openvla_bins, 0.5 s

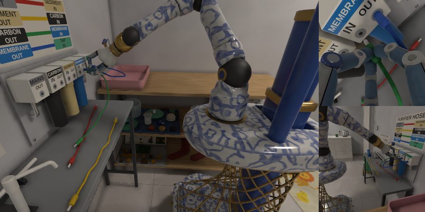R -318 -169 771, -81 47 36, 59 61 53, 6, tips 0 -7 144, 12 5 146, -12 5 146. Base. Camera 1226, 1 -89 -46

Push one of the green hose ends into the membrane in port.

116 130 129 128 131 125 8 128 130 127 125 126 125 131 126 125 128 128 128
